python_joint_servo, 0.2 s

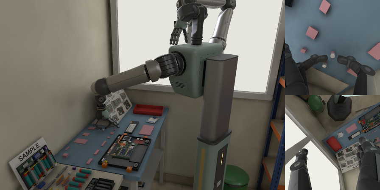R joints 0 146 60 121 -84 73 70, 292 -180 603, 0 0 -100, 0 100 0, 126, tips 0 -75 145, 23 74 147, 0 74 147, -23 74 147. L joints 64 41 -83 71 -74 -13 -3, 560 299 19, -2 -3 -100, 51 86 -3, 21, tips 0 20 129, 23 -102 130, 0 -18 130, -23 -102 129. Torso joints 817. Base. Camera -660 1139 790, 66 -67 -34, -71 -71 0
right.servo_j([-0.009, 2.555, 1.044, 2.116, -1.468, 1.279, 1.223])
right.gripper.move(0.126)
right.move_thumb(0.000, -0.075, 0.145)
right.move_index(0.023, 0.074, 0.147)
right.move_middle(0.000, 0.074, 0.147)
right.move_ring(-0.023, 0.074, 0.147)
left.servo_j([1.120, 0.708, -1.445, 1.247, -1.295, -0.234, -0.050])
left.gripper.move(0.021)
left.move_thumb(0.000, 0.020, 0.129)
left.move_index(0.023, -0.102, 0.130)
left.move_middle(0.000, -0.018, 0.130)
left.move_ring(-0.023, -0.102, 0.129)
torso.move(0.817)
base.move(0.000, 0.000, 0.000)

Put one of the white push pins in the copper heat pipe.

left.servo_j([1.114, 0.702, -1.448, 1.236, -1.286, -0.236, -0.056])
left.move_thumb(0.000, 0.021, 0.129)
left.move_middle(0.000, -0.019, 0.130)
